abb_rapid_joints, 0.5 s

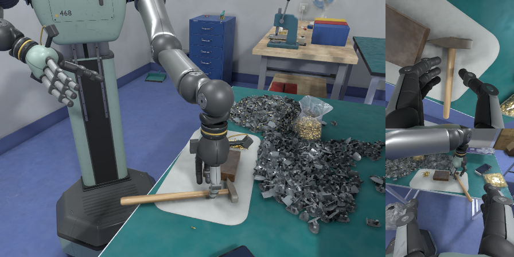R joints 23 37 -14 135 -71 -23 164, 495 -51 252, 49 72 -49, 85 -53 7, 126, tips 0 -75 145, 23 74 147, 0 74 147, -23 74 147. L joints 55 -4 -3 37 14 -93 156, 731 189 37, -1 -1 -100, 96 -27 -1, 35, tips 0 27 145, 23 -26 147, 0 -26 146, -23 -26 146. Torso joints 695. Camera 1235 -85 501, -81 36 -47, 40 92 1
T_ROB_R: MoveAbsJ [23.5,37.4,-14.4,134.6,-70.9,-23.1,164.1], vmax, fine, tool0;
T_ROB_R: g_MoveTo 126.1;
T_ROB_R: Set_thumb [0.0,-75.3,145.1];
T_ROB_R: Set_index [23.0,73.6,146.7];
T_ROB_R: Set_middle [0.0,73.6,146.7];
T_ROB_R: Set_ring [-23.0,73.6,146.7];
T_ROB_L: MoveAbsJ [55.4,-4.4,-3.3,36.7,14.1,-92.9,155.8], vmax, fine, tool0;
T_ROB_L: g_MoveTo 35.4;
T_ROB_L: Set_thumb [0.0,27.3,144.9];
T_ROB_L: Set_index [23.0,-25.8,146.7];
T_ROB_L: Set_middle [0.0,-25.9,146.2];
T_ROB_L: Set_ring [-23.0,-25.8,146.3];
Set_torso [694.8];

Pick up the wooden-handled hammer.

T_ROB_R: MoveAbsJ [23.7,37.4,-14.4,134.6,-71.1,-23.1,164.4], vmax, fine, tool0;
T_ROB_L: MoveAbsJ [57.1,-5.3,-2.7,31.8,20.9,-89.6,149.3], vmax, fine, tool0;
T_ROB_L: g_MoveTo 36.2;
T_ROB_L: Set_thumb [0.0,27.7,145.0];
T_ROB_L: Set_index [23.0,-26.0,146.7];
T_ROB_L: Set_middle [0.0,-25.8,146.1];
T_ROB_L: Set_ring [-23.0,-25.7,146.3];
Set_torso [693.8];
